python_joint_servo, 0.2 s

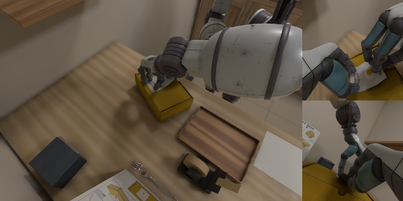R joints 16 12 -40 121 -66 -49 67, 600 8 886, 79 -2 -61, 61 -7 79, 0, tips 21 47 153, 30 64 154, 6 66 154. L joints 109 37 -110 97 104 -34 -34, 683 4 876, 4 -1 -100, -12 99 -1, 30, tips 21 -33 153, 30 -83 154, 6 -84 155. Torso joints 489. Base. Camera 901 369 1381, -28 -48 -84, -86 50 0
right.servo_j([0.279, 0.217, -0.695, 2.112, -1.156, -0.860, 1.174])
right.gripper.move(0.000)
right.move_thumb(0.021, 0.047, 0.153)
right.move_index(0.030, 0.064, 0.154)
right.move_middle(0.006, 0.066, 0.154)
left.servo_j([1.896, 0.638, -1.922, 1.700, 1.809, -0.586, -0.595])
left.gripper.move(0.030)
left.move_thumb(0.021, -0.033, 0.153)
left.move_index(0.030, -0.083, 0.154)
left.move_middle(0.006, -0.084, 0.155)
torso.move(0.489)
base.move(0.000, 0.000, 0.000)

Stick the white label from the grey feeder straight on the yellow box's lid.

right.servo_j([0.281, 0.216, -0.695, 2.112, -1.154, -0.860, 1.171])
right.move_index(0.030, 0.065, 0.154)
right.move_middle(0.006, 0.067, 0.154)
left.servo_j([1.912, 0.621, -1.943, 1.697, 1.779, -0.600, -0.558])
left.gripper.move(0.032)
left.move_thumb(0.021, -0.032, 0.153)
left.move_index(0.030, -0.082, 0.154)
